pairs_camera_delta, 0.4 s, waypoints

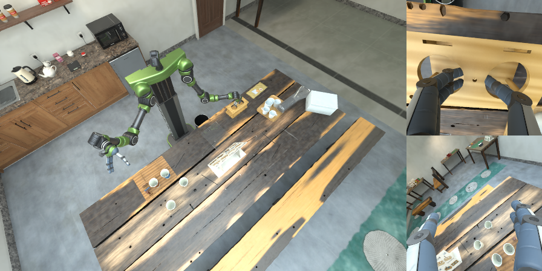R -540 204 1089, 39 92 8, -89 36 30, 126, tips 0 -75 146, 12 74 147, -12 74 147. L 430 -388 2126, 7 47 88, 77 -58 25, 34, tips 0 26 145, 12 -25 146, -12 -25 146. Base. Camera 1850, -6 -46 -89

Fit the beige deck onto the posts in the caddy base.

R: position x=+0 y=+0 z=+0 thumb thumb_x=+0 thumb_y=+0 thumb_z=+0 index index_x=+0 index_y=+0 index_z=+0 middle middle_x=+0 middle_y=+0 middle_z=+0 | L: position x=+1 y=+5 z=+10 rotation rx=+0.0 ry=+0.1 rz=+0.0 grip=-15 thumb thumb_x=+0 thumb_y=-23 thumb_z=-7 index index_x=+0 index_y=+19 index_z=-7 middle middle_x=+0 middle_y=+20 middle_z=-7
